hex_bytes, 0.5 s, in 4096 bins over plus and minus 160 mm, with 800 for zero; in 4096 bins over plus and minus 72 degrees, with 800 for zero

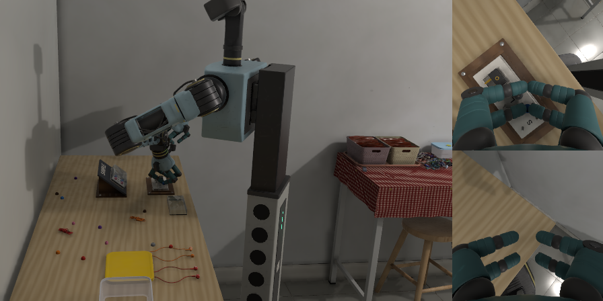R -199 682 2360, -32 91 28, 66 0 75, 21, tips 19 -19 109, 19 18 109, -19 18 109, -19 -18 109. L -184 746 2026, 17 93 33, 88 0 -47, 0, tips 19 6 108, 19 -7 108, -19 -9 107, -19 9 107. Base. Camera 765, 2 29 96, 100 -6 0

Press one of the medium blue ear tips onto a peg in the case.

800800800800800800CFD8008008008008008008008008008008008007EF7FF81B802736805FFF800800800800800800800800800800800800800800800
